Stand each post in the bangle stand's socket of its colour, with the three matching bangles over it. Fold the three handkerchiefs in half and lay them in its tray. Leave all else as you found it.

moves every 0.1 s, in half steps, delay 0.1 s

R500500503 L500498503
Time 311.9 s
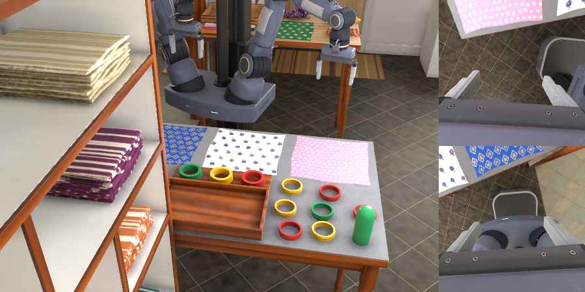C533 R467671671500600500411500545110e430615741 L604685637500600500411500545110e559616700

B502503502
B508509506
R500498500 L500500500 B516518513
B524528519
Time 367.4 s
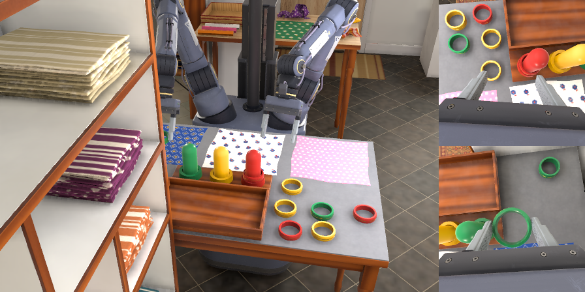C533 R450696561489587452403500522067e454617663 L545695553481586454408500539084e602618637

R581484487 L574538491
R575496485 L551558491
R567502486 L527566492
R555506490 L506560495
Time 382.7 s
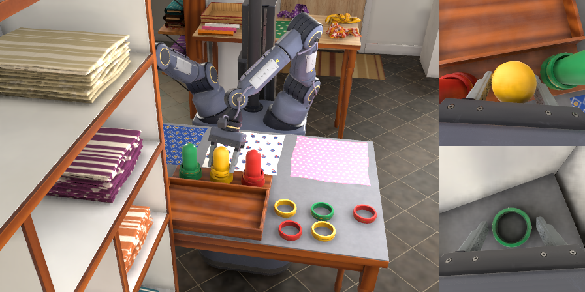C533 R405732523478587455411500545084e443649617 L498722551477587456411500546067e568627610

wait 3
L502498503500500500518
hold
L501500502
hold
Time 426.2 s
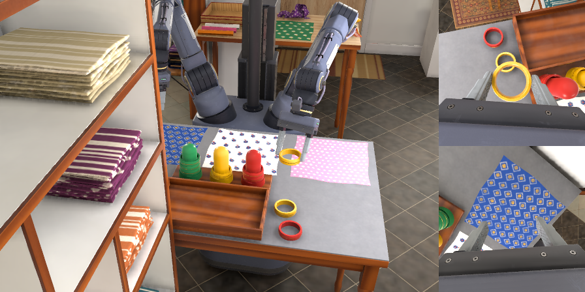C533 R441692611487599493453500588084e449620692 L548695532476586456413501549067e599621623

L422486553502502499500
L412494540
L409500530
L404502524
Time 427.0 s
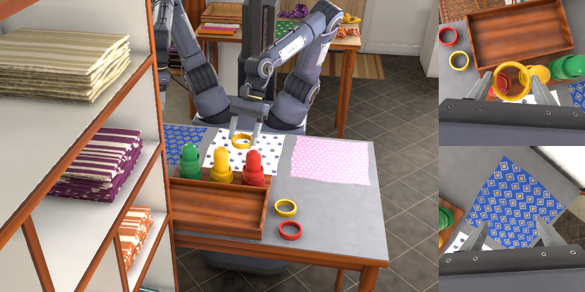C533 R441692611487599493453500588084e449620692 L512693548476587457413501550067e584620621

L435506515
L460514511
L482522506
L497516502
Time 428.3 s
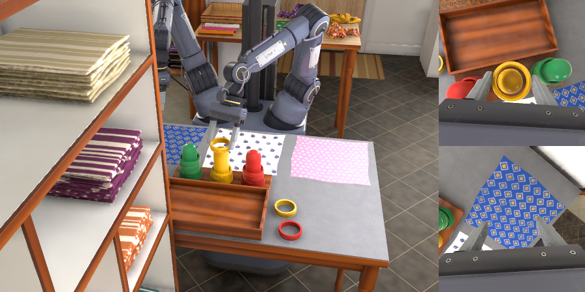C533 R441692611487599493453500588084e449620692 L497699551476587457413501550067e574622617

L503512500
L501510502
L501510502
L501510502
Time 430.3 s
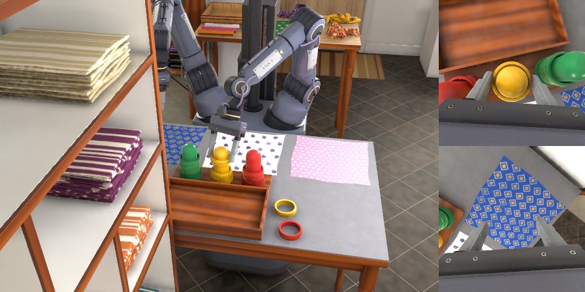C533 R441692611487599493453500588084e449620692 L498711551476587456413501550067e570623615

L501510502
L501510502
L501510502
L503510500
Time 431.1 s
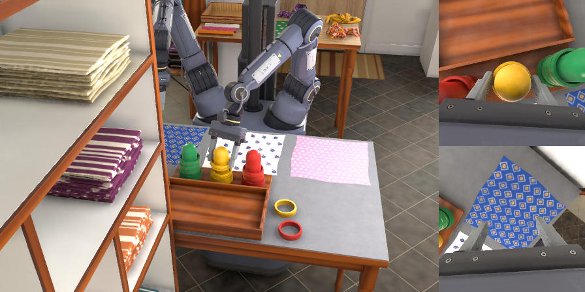C533 R441692611487599493453500588084e449620692 L497716551476587457413501550067e568624613

L501510502
L501510502
L501508502
hold
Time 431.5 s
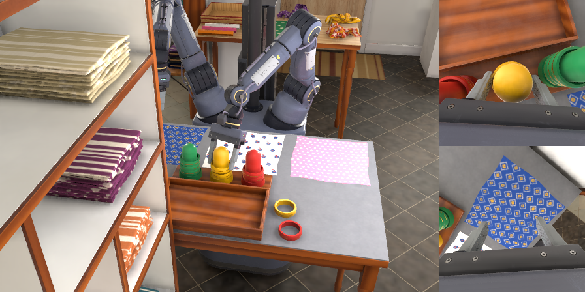C533 R441692611487599493453500588084e449620692 L497719551476587457413501550067e567625613

L501500502
hold
hold
L503498500498500501517
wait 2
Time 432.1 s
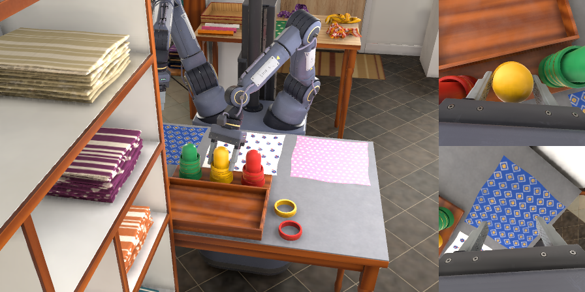C533 R441692611487599493453500588084e449620692 L498719551475586456413501550067e567625613

hold
hold
hold
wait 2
L505480509
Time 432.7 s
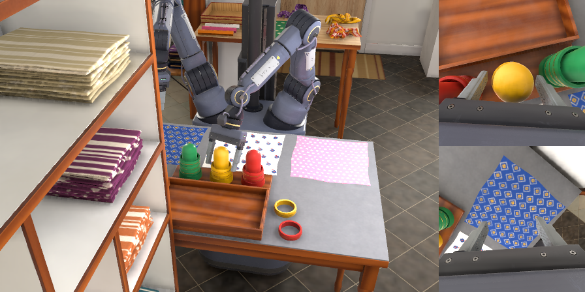C533 R441692611487599493453500588084e449620692 L498719551475586456413501550084e567625613

L509460515
L513440523
L516430528
L522420528
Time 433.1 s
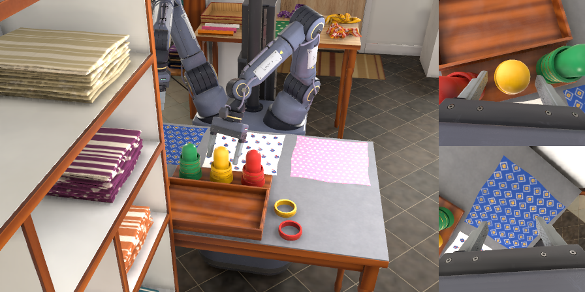C533 R441692611487599493453500588084e449620692 L499712554475586456413501550084e571622616

L532416521
L552438498502496499500
L572466472502494499500
L583484453501492502500
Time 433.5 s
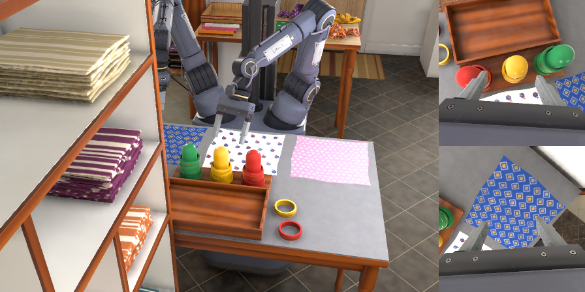C533 R441692611487599493453500588084e449620692 L506696557476586456413501549084e581619624

L586492448501492502500
L586496448500492500500
L583496448500494500500
L585498446500494500500
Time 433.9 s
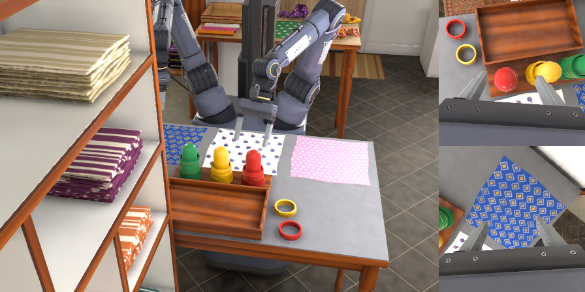C533 R441692611487599493453500588084e449620692 L523694547478587455410500544084e589619625

L584500445500492500500
L575508439500492500500
L566516431500494500500
L551528425e505524448
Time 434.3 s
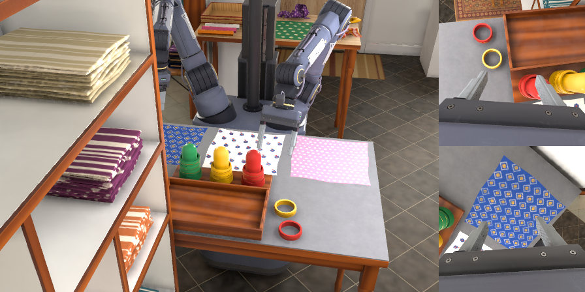C533 R441692611487599493453500588084e449620692 L542695532480587455408499539084e594621621

L537538423499498498500e501532439
L524546420e491538433
L514550421
L509548424498498501500
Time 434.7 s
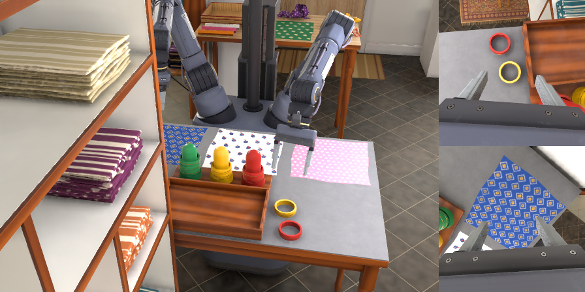C533 R441692611487599493453500588084e449620692 L549704515481587454408500538084e592629607

L507544431
L509536443
L507528457
L504516476
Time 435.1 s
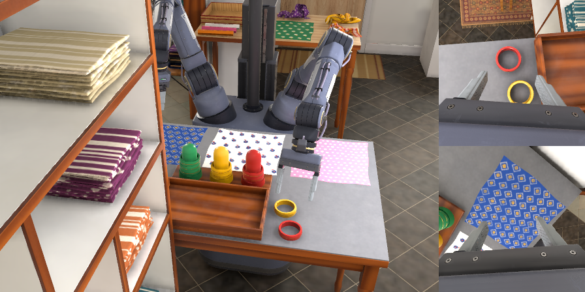C533 R441692611487599493453500588084e449620692 L550712502481587454407500538084e590636598

L499504493
hold
hold
L498508497
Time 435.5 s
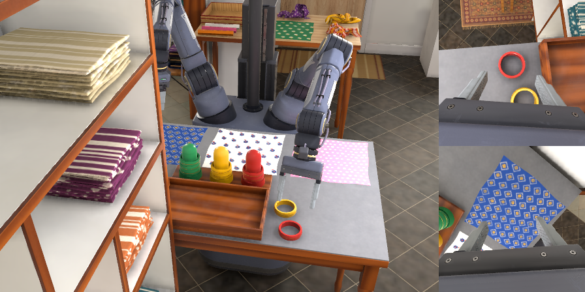C533 R441692611487599493453500588084e449620692 L550715499481587454407500538084e590639595

L494520489
L492532483
L492538481
L491542479
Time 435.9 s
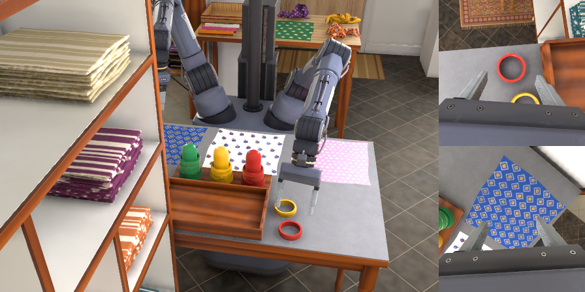C533 R441692611487599493453500588084e449620692 L549720496481587454407500538084e588642592

L490544477
L491540479
L492534481
L495526486
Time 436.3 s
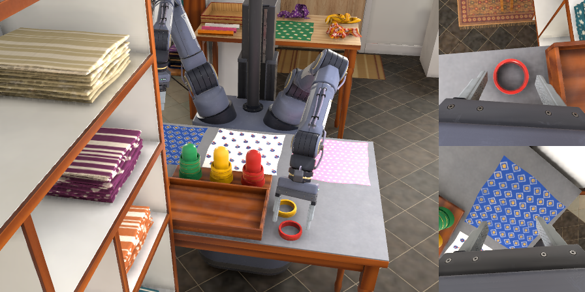C533 R441692611487599493453500588084e449620692 L547730491481587454407500538084e585650585

L495520491
hold
hold
hold
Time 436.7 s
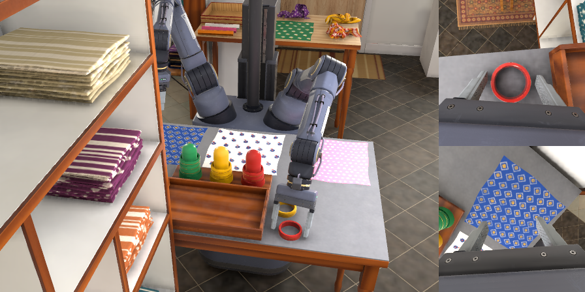C533 R441692611487599493453500588084e449620692 L546733489481587454407500538084e584652584

hold
L498498501500502500460
L500498503500502500460
L501500502500500500460
L501498502500500500460
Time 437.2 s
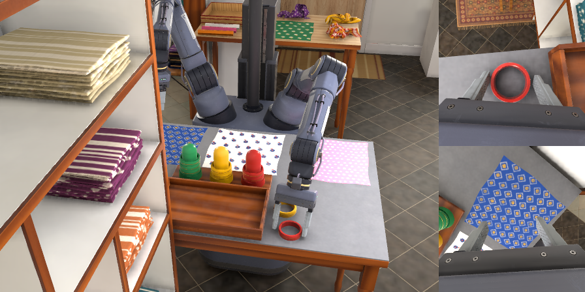C533 R441692611487599493453500588084e449620692 L546732489481587454408500538069e584652584

L501498502500500500490
L501498502500500500490
L501498502500500500490
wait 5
L500480503
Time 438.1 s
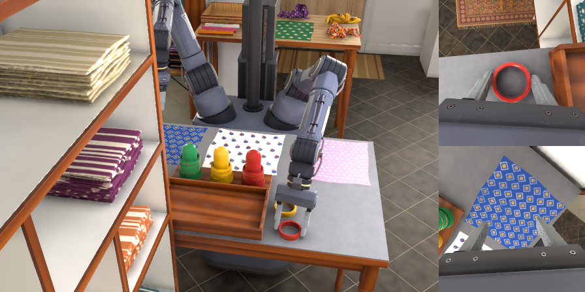C533 R441692611487599493453500588084e449620692 L546732489481587454408500538067e584652584

L500460503
L500440500
L500432503
L501422512
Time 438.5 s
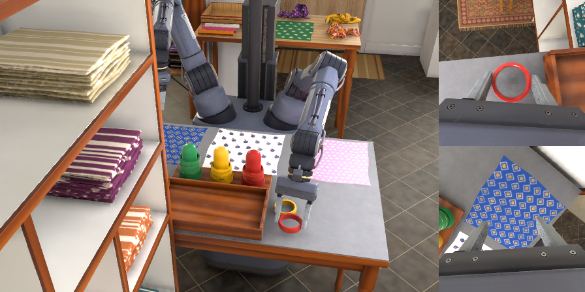C533 R441692611487599493453500588084e449620692 L546724489481587454408500538067e585649586

L501418527
L501430547
L502444567
L503458582
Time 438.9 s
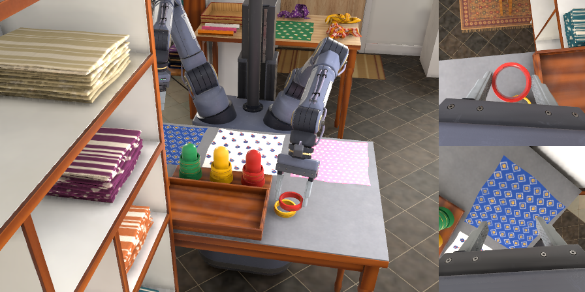C533 R441692611487599493453500588084e449620692 L546709496481587454408500538067e586641593

L504466586500502500500
L503470589
L502470587
L503468589
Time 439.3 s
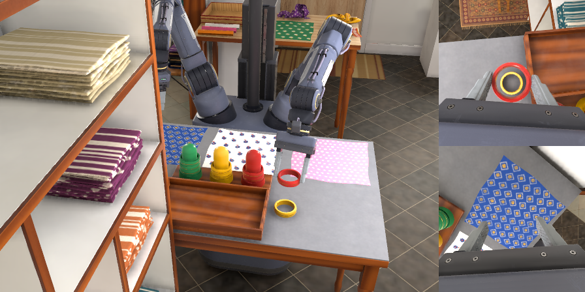C533 R441692611487599493453500588084e449620692 L547702514480586454408500539067e591629607

L500470588502502499500
L495472585
L484472583
L462478575
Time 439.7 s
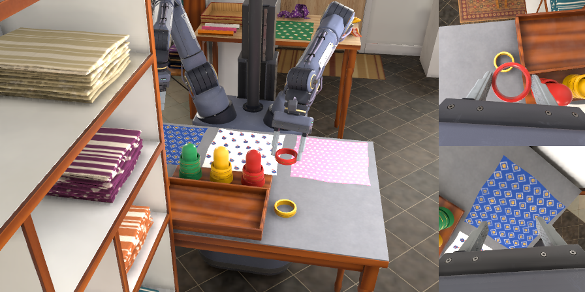C533 R441692611487599493453500588084e449620692 L546695532480587454408500540067e595621622

L441486561500502500500
L428494541
L422500527
L429502517
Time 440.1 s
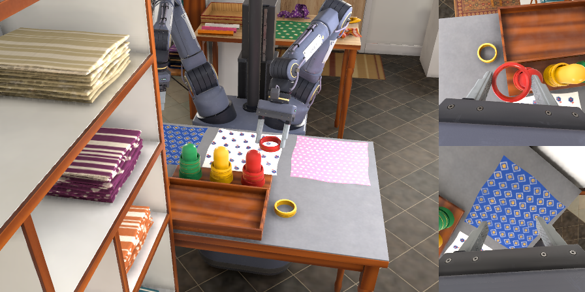C533 R441692611487599493453500588084e449620691 L533693544480587454408500540067e594619628

L444506513
L465514510
L484520505
L497516502
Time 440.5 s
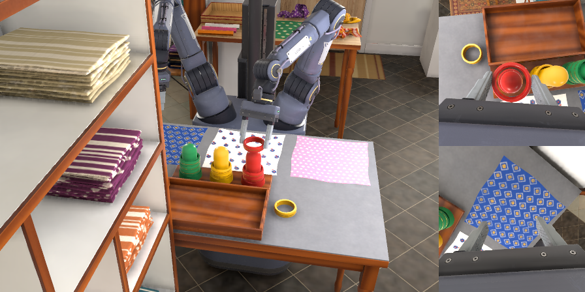C533 R441692611487599493453500588084e449620692 L523696546480587454408500540067e588619624

hold
hold
hold
L503500500
L504504499
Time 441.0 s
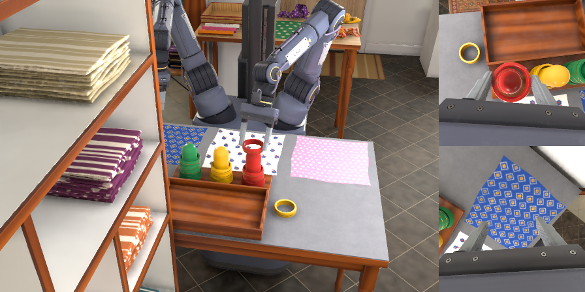C533 R441692611487599493453500588084e449620692 L523697546480587454409500540067e588619623

L506508501
L503510500
L501510502
L500512503
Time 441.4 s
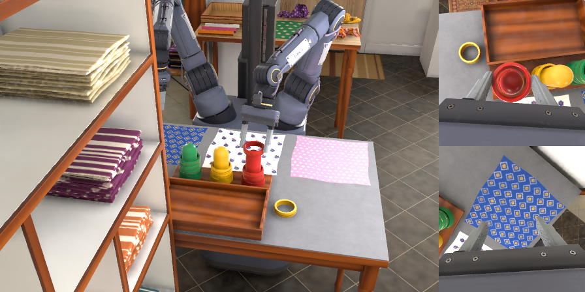C533 R441692611487599493453500588084e449620692 L523699545480587454409500540067e587620623

L500512503
L501510502
L501508502
L501510502
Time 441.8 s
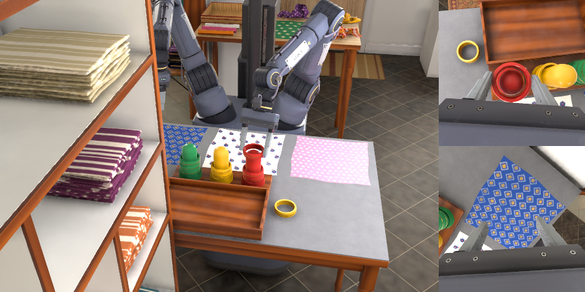C533 R441692611487599493453500588084e449620692 L523702545480587454409500540067e587620622

L501510502
L501510502
L501510502
L501512502
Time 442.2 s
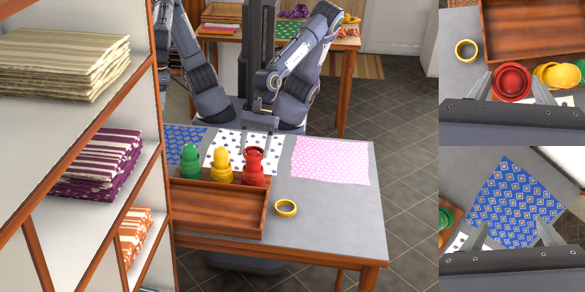C533 R441692611487599493453500588084e449620692 L523704545480587454409500540067e586620622

L501510502
L502510503
L501510502
L501510502
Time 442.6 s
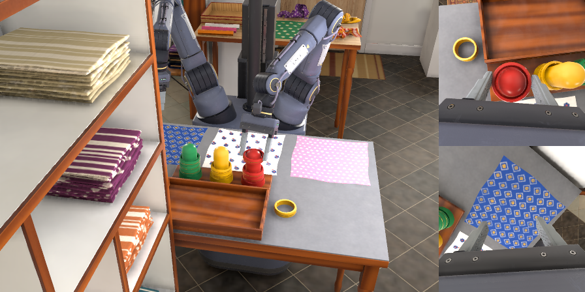C533 R441692611487599493453500588084e449620692 L523707545480587454409500540067e586620621

L500510503
L500510503
L501510502
L501510502
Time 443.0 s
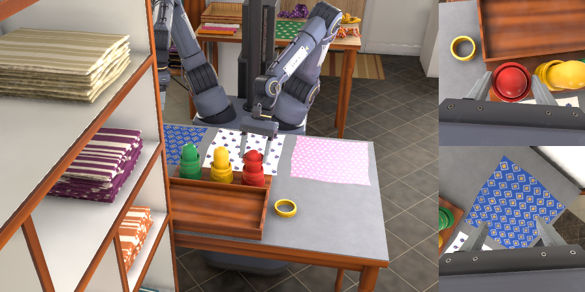C533 R441692611487599493453500588084e449620692 L523709545480587454409500540067e585621620

L501510502
L501510502
L501510502
L501510502
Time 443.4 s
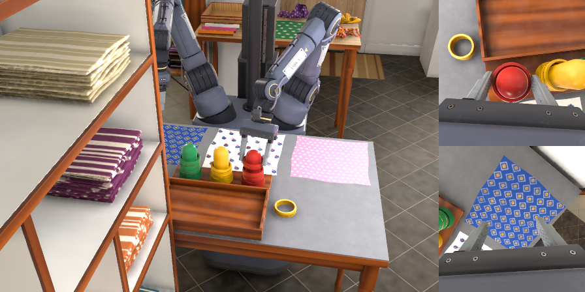C533 R441692611487599493453500588084e449620692 L523712546480587454409500540067e584621619

L501510502
L501512502e501504492
L501510502
hold
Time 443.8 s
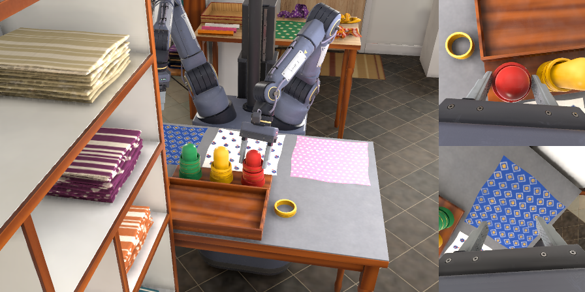C533 R441692611487599493453500588084e449620692 L523714545480587454409500540067e583621618

hold
hold
L501498502500500500517
hold
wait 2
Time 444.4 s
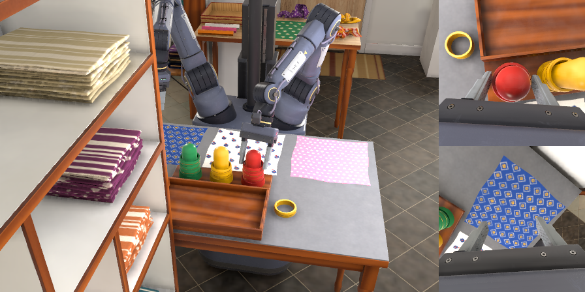C533 R441692611487599493453500588084e449620692 L523715545480587454409500540076e583622617

hold
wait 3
L506482511
L509464518
L511446527
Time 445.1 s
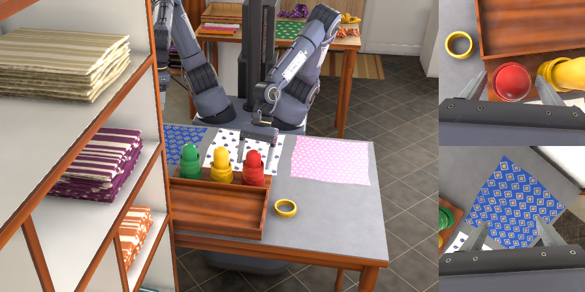C533 R441692611487599493453500588084e449620692 L524713546480587454409500540084e584621618

L512436529
L521430524500506500500
L529434515500516500500
L536456497500524500500
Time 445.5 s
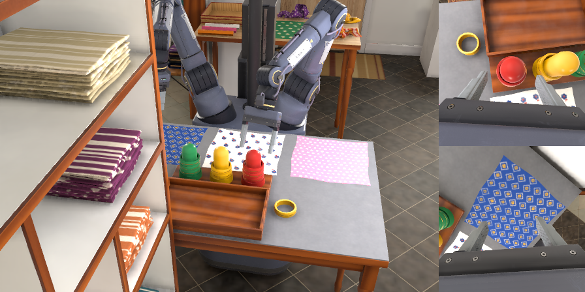C533 R441692611487599493453500588084e449620692 L526701551479587454409500542084e591619627

L535480480500530500500
L537494469500532500500
L537496466500534500500
L537498466500534500500
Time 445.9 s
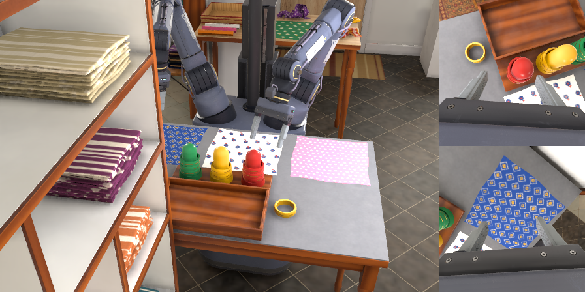C533 R441692611487599493453500588084e449620692 L535695547469587461421500562084e599620628

L533500467500534500500
L535502467500534500500
L537504466498534501500
L539510459498534501500
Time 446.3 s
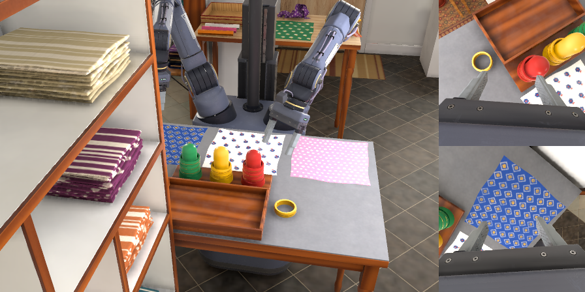C533 R441692611487599493453500588084e449620692 L541695540461587469436500577084e601622624

L540518454500532500500
L541534448500528500500
L537548446500522500500
L528556448500512500500
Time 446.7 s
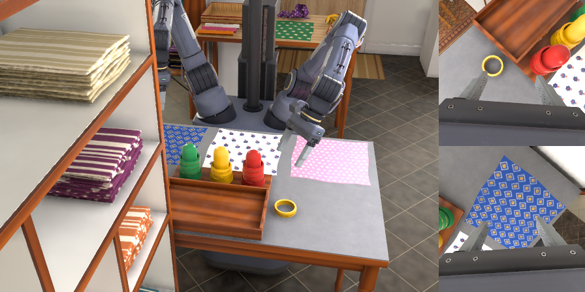C533 R441692611487599493453500588084e449620692 L549699531455586478456500590084e605628614

L520558454
L515550463
L514540472
L509522485
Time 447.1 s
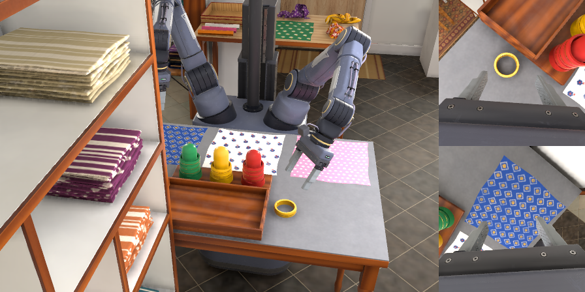C533 R441692611487599493453500588084e449620692 L554711520454587481461499592084e606637602

L502508496
hold
hold
hold
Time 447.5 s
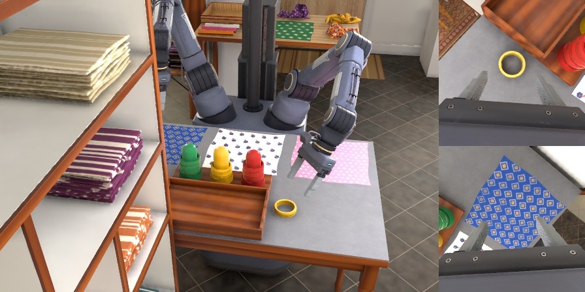C533 R441692611487599493453500588084e449620692 L555714518454587481461499592084e606639600

hold
L494508499
L488520497
L481534495
L478538494499502498500
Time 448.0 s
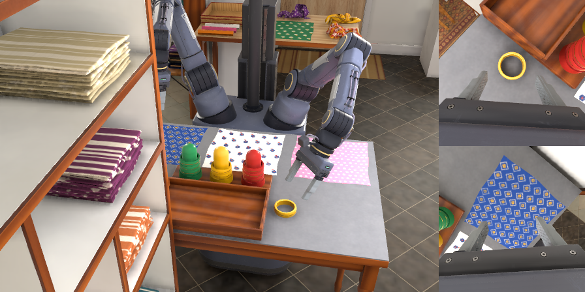C533 R441692611487599493453500588084e449620692 L553717518454587481461499592084e605640599

L477544493
L475546491
L477542493
L479534493
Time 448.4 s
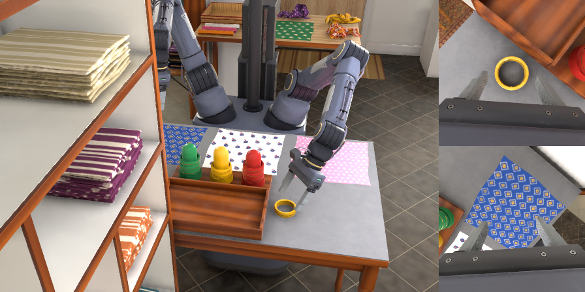C533 R441692611487599493453500588084e449620692 L548728515454587481462500592084e602645593

L484526495
L490520497
L496508498
hold
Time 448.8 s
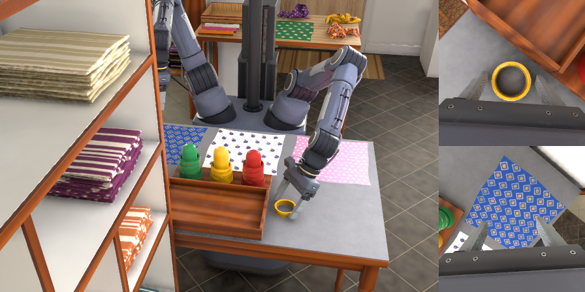C533 R441692611487599493453500588084e449620692 L545732514454587481462500592084e601648590

hold
hold
L500498503498500501460
L500498503498500501460
L501498502500500500460
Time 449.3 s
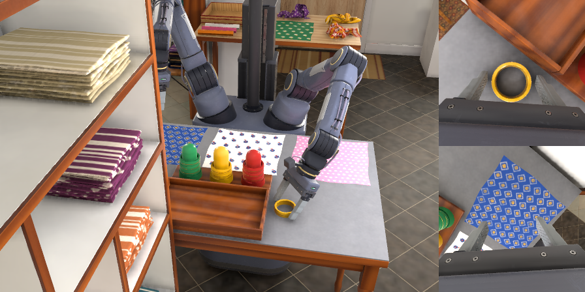C533 R441692611487599493453500588084e449620692 L545732514454586480461501592084e601648590

L501500502500500500460
L500500503500500500460
L500500503500500500490
L500500503500500500490
L501500502500500500490
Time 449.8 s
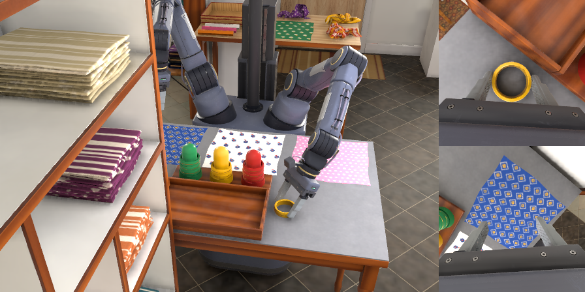C533 R441692611487599493453500588084e449620692 L545732514454587480461501592067e601648590

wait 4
L501478502
L501456502
L498432501
L500422503
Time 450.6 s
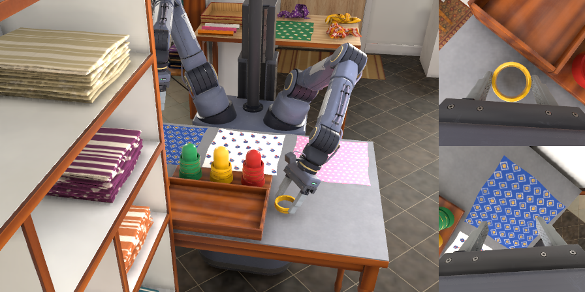C533 R441692611487599493453500588084e449620692 L545727514454587480461500592067e601646592

L497410510500496500500
L498410520500490500500
L497418538500480500500
L497432555500470500500
